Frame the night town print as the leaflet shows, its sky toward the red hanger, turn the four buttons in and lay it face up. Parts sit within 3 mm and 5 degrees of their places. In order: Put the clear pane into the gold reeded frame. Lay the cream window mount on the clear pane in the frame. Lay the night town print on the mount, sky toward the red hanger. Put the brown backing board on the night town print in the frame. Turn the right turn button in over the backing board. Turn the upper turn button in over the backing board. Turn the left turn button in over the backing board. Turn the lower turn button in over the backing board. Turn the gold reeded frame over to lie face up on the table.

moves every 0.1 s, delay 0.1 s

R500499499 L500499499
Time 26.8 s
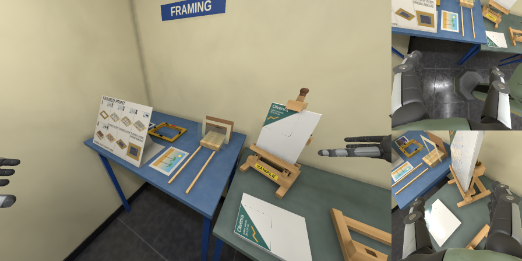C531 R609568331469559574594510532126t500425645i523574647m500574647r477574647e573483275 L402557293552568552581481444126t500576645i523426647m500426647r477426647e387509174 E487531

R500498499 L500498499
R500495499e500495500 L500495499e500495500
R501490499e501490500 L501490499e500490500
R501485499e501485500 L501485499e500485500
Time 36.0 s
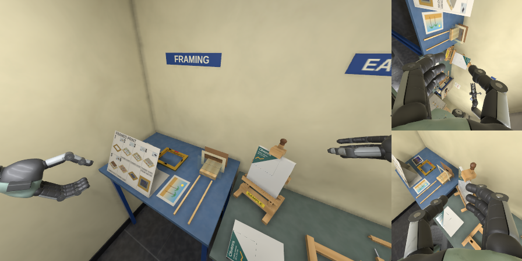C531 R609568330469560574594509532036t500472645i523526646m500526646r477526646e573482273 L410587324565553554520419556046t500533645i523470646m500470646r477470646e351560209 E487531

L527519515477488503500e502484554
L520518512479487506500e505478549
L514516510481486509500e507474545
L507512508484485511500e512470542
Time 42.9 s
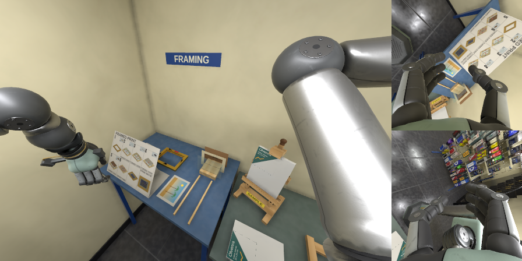C531 R609520231482550416444424467036t500472645i523526646m500526646r477526646e545510316 L409597337490593536477463590046t500533645i523470646m500470646r477470646e369522256 E487531

R487499501497509495500e505503503
R489500502497508496500e506502502
R491500502497507497500e506502502
R493500501498506497500e505503502
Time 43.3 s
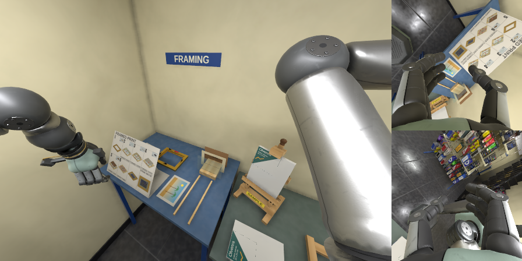C531 R603520232475548416434428479036t500472645i523526646m500526646r477526646e547510316 L409597337490593536477463590046t500533645i523470646m500470646r477470646e369522256 E487531

R495501500498504498500e503503503
R496501500499503499500e502503502
hold
hold
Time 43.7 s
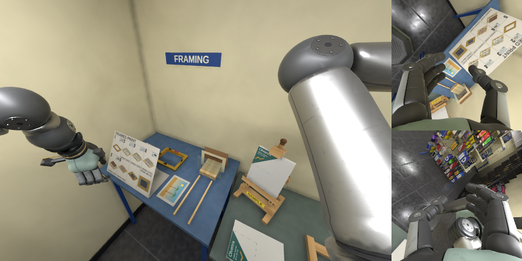C531 R600520233471546416431429486036t500472645i523526646m500526646r477526646e548510316 L409597337490593536477463590046t500533645i523470646m500470646r477470646e369522256 E487531

hold
R493494510493501496500e492526517
R485489524485501492500e485554532
R479486536480501489500e483571535
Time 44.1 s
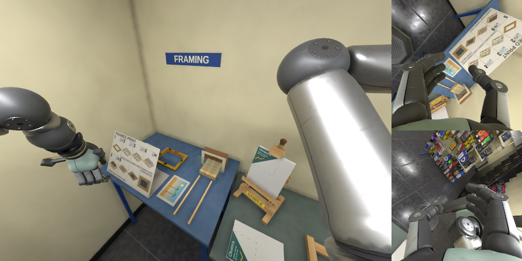C531 R599519235471544415429431489036t500472645i523526646m500526646r477526646e547514319 L408597337490593536477462590046t500533645i523470646m500470646r477470646e368522256 E487531

R475484541477502487500e489581531
R473487541475502486500e491585523
R472492540475502485500e496590514
R471496538475503483500e503587507
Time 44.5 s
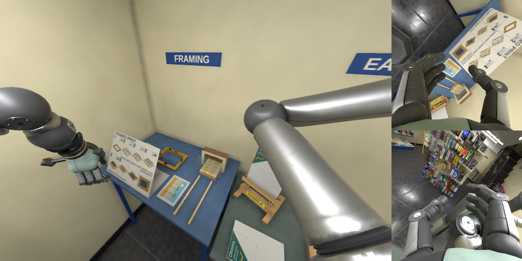C531 R588512252475518405417446512036t500472645i523526646m500526646r477526646e541546331 L409597337490593536476463590046t500533645i523470646m500470646r477470646e369522255 E487531

R470500538474503482500e511589496
R468503538475503481500e517586489
R467506536475503479500e524579482
R465509534475503477500e528571477
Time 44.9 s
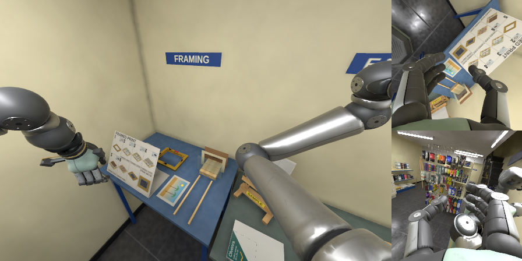C531 R575511270472488405407478530036t500472645i523526646m500526646r477526646e543582331 L409597337490593536477462590046t500533645i523470646m500470646r477470646e369522255 E487531

R464511530477503477500e533562473
R461513527478503476500e537553471
R461514524479503475500e540543471
R460515522480503473500e542532473
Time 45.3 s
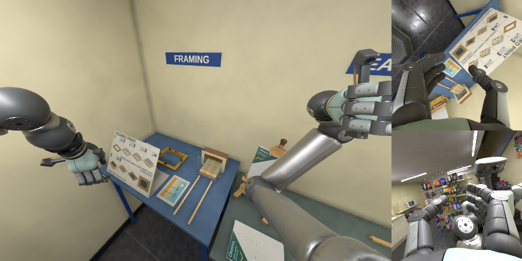C531 R558516285461467414408522533036t500472645i523526646m500526646r477526646e554609320 L409597337490593536477463590046t500533645i523470646m500470646r477470646e369522255 E487531

R459517520481502472500e544523475
R457520518482502472500e544515477
R457522516484503472500e545506480
R458523513485503471500e543498485
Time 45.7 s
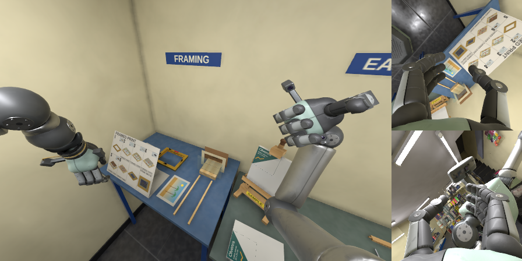C531 R539524295444462426427565521036t500472645i523526646m500526646r477526646e570621309 L409597337490593536477463590046t500533645i523470646m500470646r477470646e369522255 E487531

R459525511485503470500e538492491
R459528509487503470500e538487493
R460530508488504470500e534482497
R462532507489505470500e532477500
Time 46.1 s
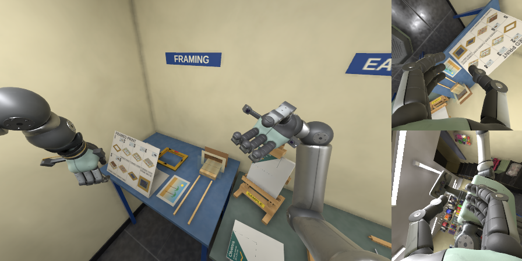C531 R520536301428475435463593505036t500472645i523526646m500526646r477526646e586619304 L409597337490593536477463590046t500533645i523470646m500470646r477470646e369522255 E487531

R464534507489506469500e529473503
R467536506490507469500e528469505
R470539506491507469500e523466508
R473541507493509469500e519464510
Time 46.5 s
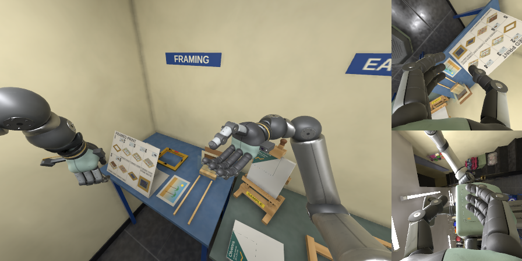C531 R504552305418499443507599489036t500472645i523526646m500526646r477526646e598609304 L409597337490593536477463590046t500533645i523470646m500470646r477470646e369522255 E487531

R476542508494511469500e514463512
R481543509494512469500e512461512
R485543511495514470500e509459512
R490543513497516471500e505460512
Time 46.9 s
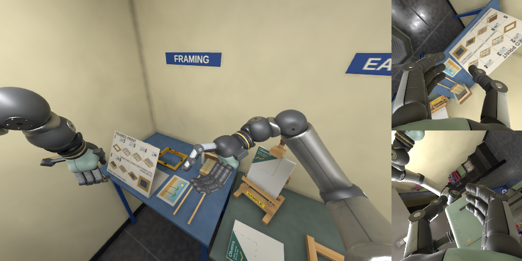C531 R494572309418532453548584473036t500472645i523526646m500526646r477526646e605593308 L409597337490593536477463590046t500533645i523470646m500470646r477470646e369521255 E487531

R494543514498517471500e500461513
R498543517498519472500e497464512
R501542519500521474500e494466512
R505541521501523475500e491469512
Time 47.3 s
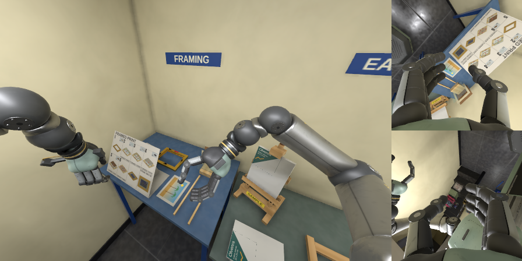C531 R491593317428563470569556454036t500472645i523526646m500526646r477526646e606577313 L409597337490593536477462590046t500533645i523470646m500470646r477470646e369522255 E487531

R507539521502524477500e488471512
R509538522503525479500e486472512
R511536523505527481500e484472511
R512536523506528482500e479472513
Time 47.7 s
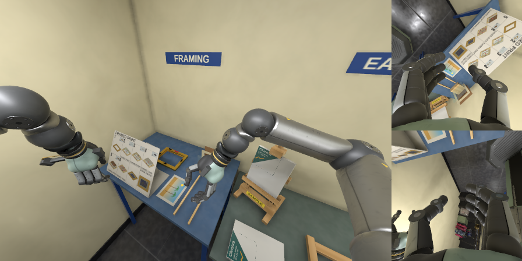C531 R494610327448585494563533430036t500472645i523526646m500526646r477526646e602564318 L409596337490593536477463590046t500533645i523470646m500470646r477470646e369521255 E487531

R512537521507528484500e474472514
R514538517509527485500e468474515
R517539514510525485500e462478516
R517531510509519488500e465480512
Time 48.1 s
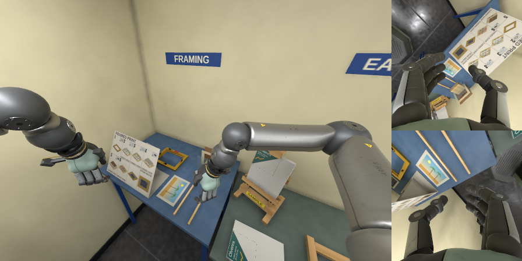C531 R501628338473594520537529412036t500472645i523526646m500526646r477526646e592552323 L409597337490593536476463590046t500533645i523470646m500470646r477470646e369522255 E487531

R514522506507512492500e473486508
R509512502504506495500e484493505
hold
hold
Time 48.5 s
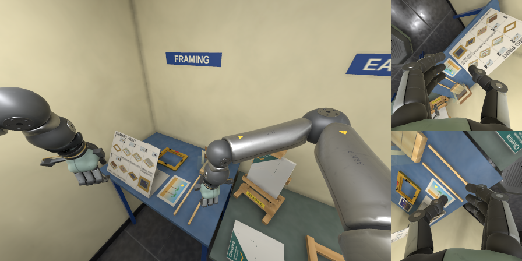C531 R507638341491594533524534409036t500472645i523526646m500526646r477526646e581546327 L409597337490593536476463590046t500533645i523470646m500470646r477470646e369522255 E487531

R501499498
hold
hold
B501501499
B505505494
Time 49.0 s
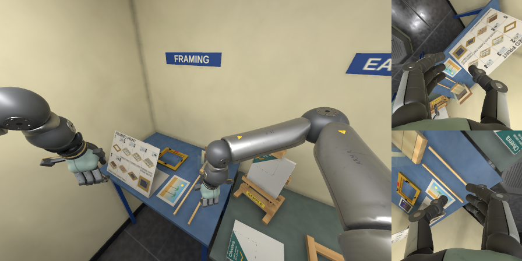C531 R507638341492594533523534409036t500472645i523526646m500526646r477526646e580546327 L409597337490593536476463590046t500533645i523470646m500470646r477470646e369522255 E487531

B511511487
B517517480
B523522475
B529527469
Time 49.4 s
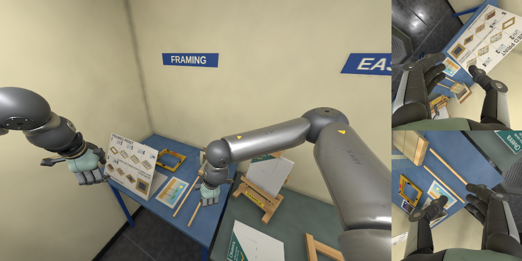C531 R507638342491594533523534409036t500472645i523526646m500526646r477526646e579546328 L408596338490593536477462590046t500533645i523470646m500470646r477470646e367522259 E487531

B533531463
B538535458
B542539454
B545541451
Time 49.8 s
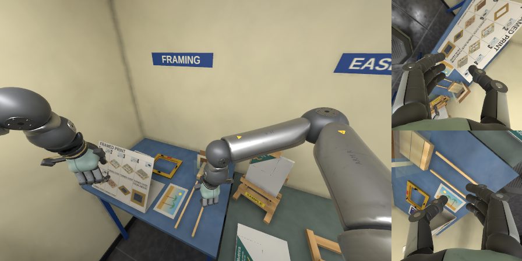C531 R507638342492594533523534409036t500472645i523526646m500526646r477526646e580546328 L408597338490593536477463590046t500533645i523470646m500470646r477470646e369522256 E487531

B547543447
B550545445
B552547443
B552548442
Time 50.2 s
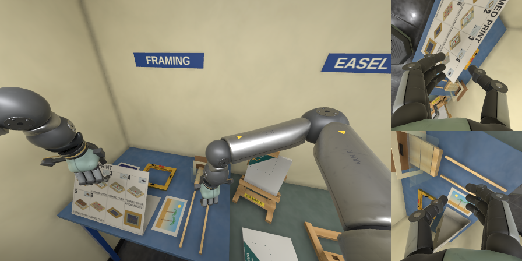C531 R507638342492594533524534409036t500472645i523526646m500526646r477526646e580546328 L409597337490593536476463590046t500533645i523470646m500470646r477470646e369522256 E487531

B552547443
B551546444
B550545445
B547543448
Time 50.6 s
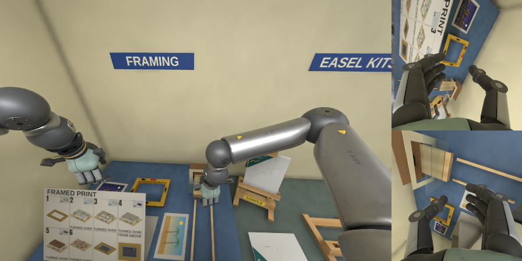C531 R507638342492594533524534409036t500472645i523526646m500526646r477526646e581546327 L409597337490593536476463590046t500533645i523470646m500470646r477470646e369522256 E487531

L503498498500500500500 B545541451
B541538454
B537534458
L502499499 B532530464
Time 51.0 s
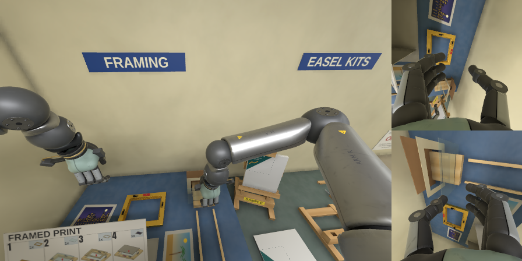C531 R507638341492594533524534409036t500472645i523526646m500526646r477526646e581546327 L409597337491593536476463590046t500533645i523470646m500470646r477470646e369521255 E487531

B528526469
B522521475
B516516482
B510510488
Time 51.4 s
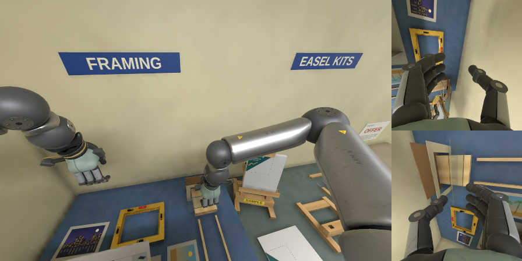C531 R508638341492594533524534409036t500472645i523526646m500526646r477526646e581546326 L409597337491593536476463590046t500533645i523470646m500470646r477470646e370521255 E487531

B504504494
hold
hold
hold
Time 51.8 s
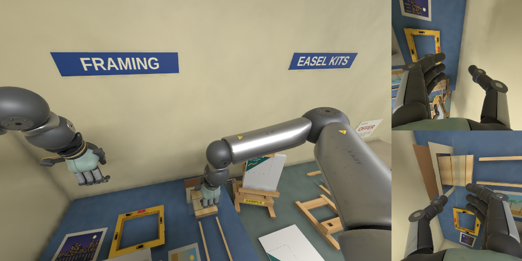C531 R507638341492594533524534409036t500472645i523526646m500526646r477526646e581546327 L409597337490593536476463590046t500533645i523470646m500470646r477470646e369521255 E487531

hold
hold
hold
hold
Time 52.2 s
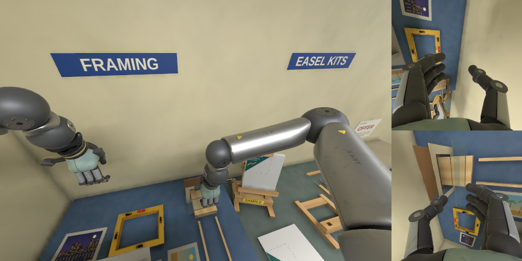C531 R507638342492594533523534409036t500472645i523526646m500526646r477526646e580546327 L409597337490593536476463590046t500533645i523470646m500470646r477470646e369522255 E487531

hold
hold
E501501
E515511
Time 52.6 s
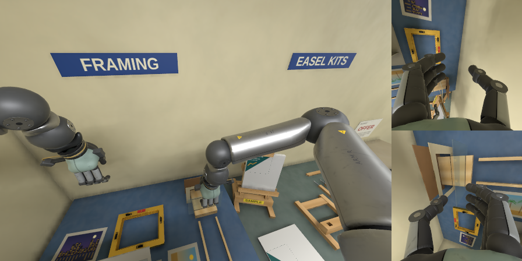C531 R507638341492594533524534409036t500472645i523526646m500526646r477526646e580546327 L409597337490593536476463590046t500533645i523470646m500470646r477470646e369522255 E487531

E542532
E572556
E592571
E591570
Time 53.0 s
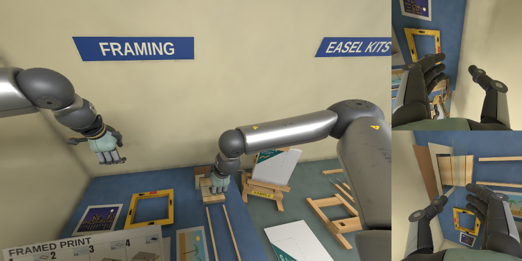C537 R523636339496594534510534407036t500472645i523526646m500526646r477526646e593544314 L425595349496593537489463592046t500533645i523470646m500470646r477470646e374519273 E495537

E567551
hold
hold
hold
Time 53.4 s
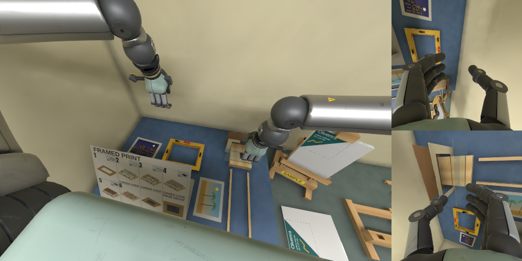C551 R556631326507594533480534408036t500472645i523526646m500526646r477526646e615539281 L466590367508593536519463591046t500533645i523470646m500470646r477470646e394515312 E514551

hold
hold
hold
L501502498
R501499498500500501500 L503513494497500501500e509495503
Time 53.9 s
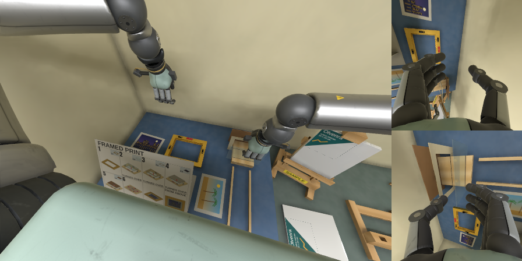C552 R558631326508594533478534408036t500472645i523526646m500526646r477526646e616539279 L469590367508593536521463590046t500533645i523470646m500470646r477470646e395514314 E515552

R503499497e504495495 L506526489494499503500e515494507
R504499496501500502500e504492493 L509535486493499504500e520503514
R504498496e505493492 L511542484492499504500e522511520
R505498496500501502500e505497493 L510545483491499503500e522514520
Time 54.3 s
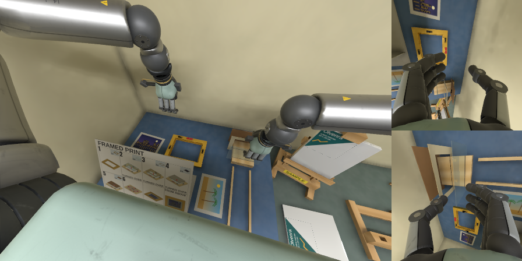C552 R559630325506594534478534409036t500472645i523526646m500526646r477526646e617537277 L471602363504596528521472594046t500533645i523470646m500470646r477470646e401514317 E515552

R504498497 L508546482490500503500
R504499497 L506546481490500503500
R504499497500501499500 L503544481490500503500
R503499496 L498543479491500503500
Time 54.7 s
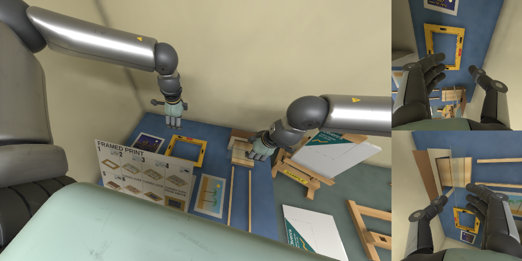C552 R561630324505594533476534409036t500472645i523526646m500526646r477526646e619536274 L474623355499599514522487597046t500533645i523470646m500470646r477470646e409521325 E515552

R503498496500501499500 L494543476491500502500
R503498497500501499500 L489540474493501501500
R502498497 L485538473495501499500
R501498497500500499500 L485537472497501498500
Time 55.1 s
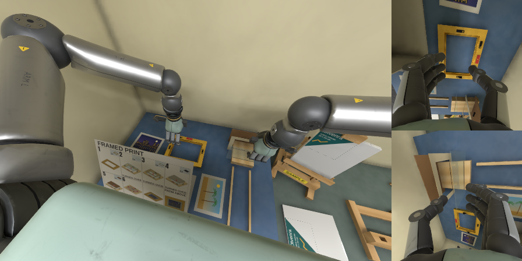C552 R562630323507594533475534409036t500472645i523526646m500526646r477526646e619535273 L471642345496600502523499597046t500533645i523470646m500470646r477470646e412531330 E515552

R501498497 L486534473499501497500e482530499
R501499497500501499500 L489527479500501497500e480531497
R501499497500501499500e496493503 L492520484500501498500e486527496
L496510491e493515499
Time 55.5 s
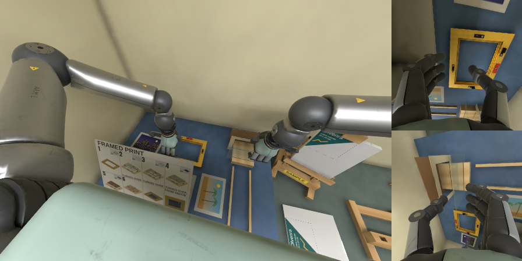C552 R563629322508594533475534409036t500472645i523526646m500526646r477526646e620535273 L466655335499600500524500597046t500533645i523470646m500470646r477470646e404543330 E515552

hold
R501500499
L501499499
hold
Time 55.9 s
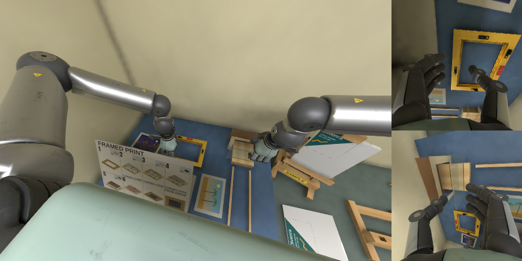C552 R563630322509594533475534409036t500472645i523526646m500526646r477526646e619533274 L465658333500600500524500597046t500533645i523470646m500470646r477470646e402548329 E515552

hold
R492506508493500501500 L499511500
R485513517485500503500 L499523500
R482516523482500504500 L498530501500500499500
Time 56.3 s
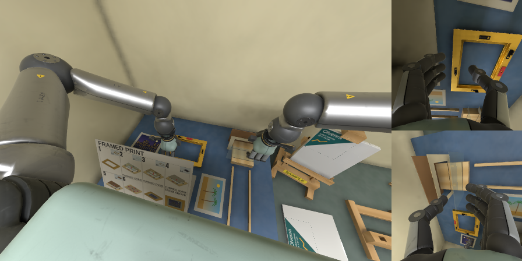C552 R561632325507596526475527407036t500472645i523526646m500526646r477526646e617534277 L465661334499600500524500597046t500533645i523470646m500470646r477470646e403549330 E515552

R482517523483500505500 L498530502
R485520517486501504500 L498524500
R490522510490501503500 L500517498
R495521504495500502500 L501513498
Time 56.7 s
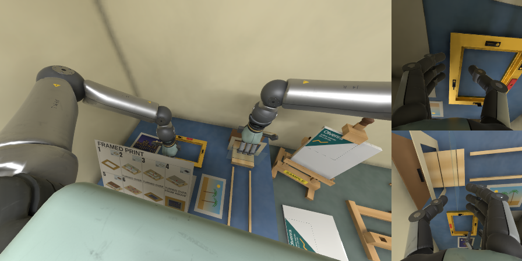C552 R554640332501600502473503404036t500472645i523526646m500526646r477526646e607539287 L465673334500600500524500597046t500533645i523470646m500470646r477470646e404557329 E515552

R499518500 L501511497
R501510499 L501506499
L500502499500499500500
hold
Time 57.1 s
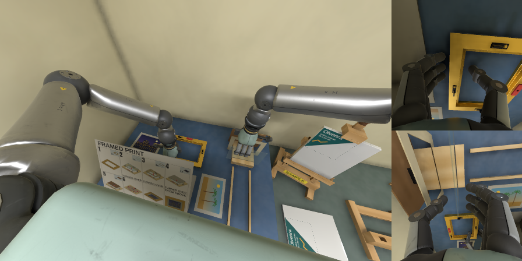C552 R553647334500600500473500404036t500472645i523526646m500526646r477526646e604544290 L465677334500600500524500597046t500533645i523470646m500470646r477470646e405560330 E515552

hold
hold
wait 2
L501498499
L501498500
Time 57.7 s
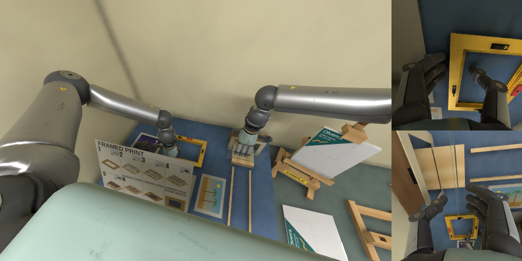C552 R554647334500600500473500404036t500472645i523526646m500526646r477526646e604544290 L465677334500600500524500597046t500533645i523470646m500470646r477470646e405560330 E515552

hold
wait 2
Rt500504499i500497500m500497500r500497500 Lt500496500i500503500m500503500r500503500
Rt500506499i500496500m500496500r500496500 Lt500493500i500507500m500507500r500507500
Ri500496500m500496500r500496500 Lt500490500i500510500m500510500r500510500
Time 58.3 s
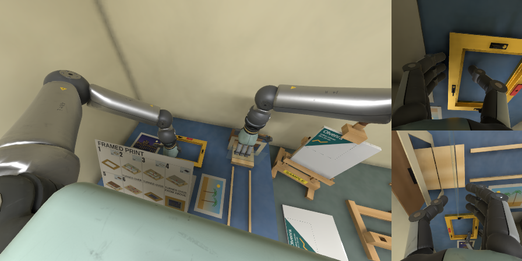C552 R554647334500600500473500404033t500474645i523525646m500525646r477525646e604544290 L465677334500600500524500597043t500531645i523471646m500471646r477471646e405560330 E515552

Rt500505500i500496500m500496500r500496500 Lt500489500i500511500m500511500r500511500
Rt500504500i500496500m500496500r500496500 Lt500497499i500501500m500501500r500501500
Rt500504500i500496500m500496500r500496500 Lt500491497i500503499m500503499r500503499
Rt500504500i500496500m500496500r500496500 Lt500483492i500507497m500507497r500507497
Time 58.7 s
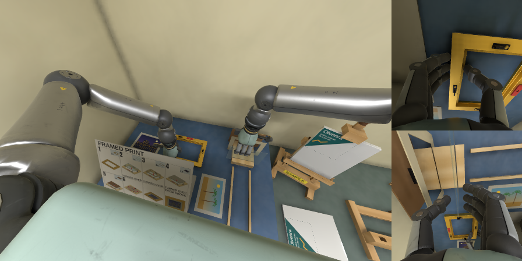C552 R554647334500600500473500404023t500480645i523520646m500520646r477520646e604544290 L465677334500600500524500597026t500523645i523479647m500479647r477479647e405560330 E515552

Rt500504500i500496500m500496500r500496500 Lt500474488i500515495m500515495r500515495
Rt500504500i500496500m500496500r500496500 Lt500480491i500513496m500513496
Rt500504500i500496500m500496500r500496500 Lt500481492m500513496
Rt500504500i500496500m500496500r500496500 Lt500480491r500513496
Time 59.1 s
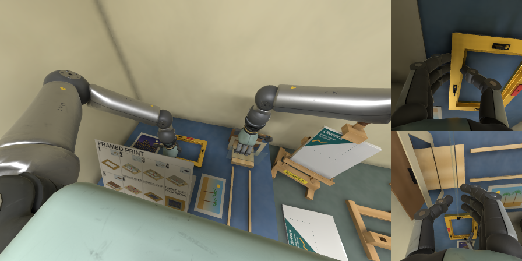C552 R554647334500600500473500404014t500484645i523515646m500515646r477515646e604544290 L465677334500600500524500597016t500516642i523482645m500482646r477482646e405560330 E515552

Rt500504500i500496500m500496500r500496500
Rt500504500i500496500m500496500r500496500
Rt500504500i500496500m500496500r500496500
Rt500504500i500496500m500496500r500496500
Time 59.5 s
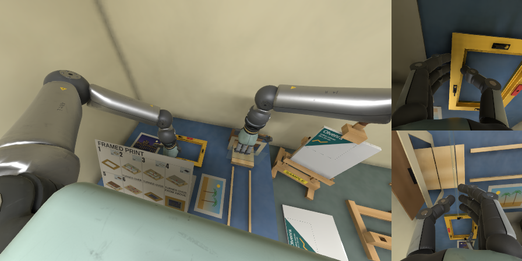C552 R554647334500600500473500404005t500488645i523511646m500511646r477511646e604544290 L465677334500600500524500597016t500516642i523482646m500482646r477482646e405560330 E515552

Rt500504500i500496500m500496500r500496500 Lt500481492m500512496r500512496
Rt500504500i500496500m500496500r500496500
Rt500504498i500498499m500498499r500498499
Rt500513493i500494497m500494497r500494497
Rt500522486i500489494m500489494r500489494
Rt500524485i500487494m500487494r500487494
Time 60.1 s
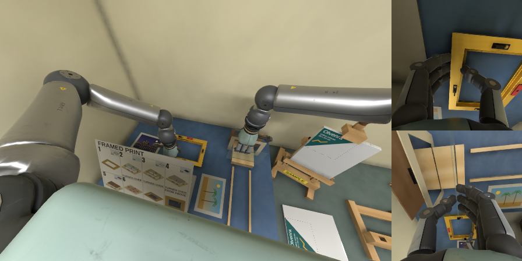C552 R554647334500600500473500404000t500492644i523507646m500507646r477507646e604544290 L465677334501600500524500597016t500516643i523482646m500482646r477482646e405560330 E515552

Lt500482492i500511496
Lt500483492m500511496
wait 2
R501491499 L513500505e517498507
R501483499e499489499 L525500512e528500512
R501480499e499486498 L532500517
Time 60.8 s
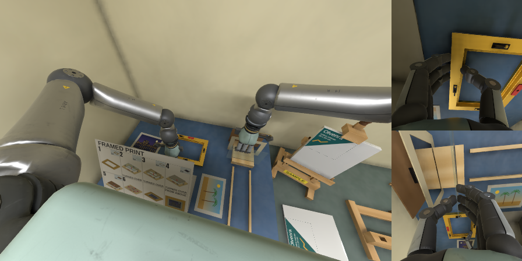C552 R554644334500600500473500404000t500493644i523507646m500507646r477507646e605543290 L469677336501600500524500597016t500516642i523482646m500482646r477482646e408559332 E515552

R501481499e499488498 L534499517
R500480499e497484498 L534499517
R500480499e495479498 L533499517
R500483498e495483498 L528499514
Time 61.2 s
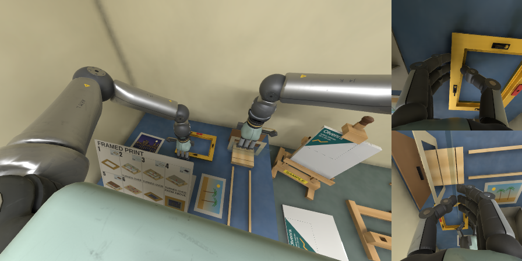C552 R553636334500600500473500404000t500493643i523507646m500507646r477507646e604537289 L482677344500600500524500597016t500516642i523482646m500482646r477482646e421560335 E515552

R500487498 L521499510
R500492498 L511499505
hold
Rt500522488i500487494m500487494r500487494
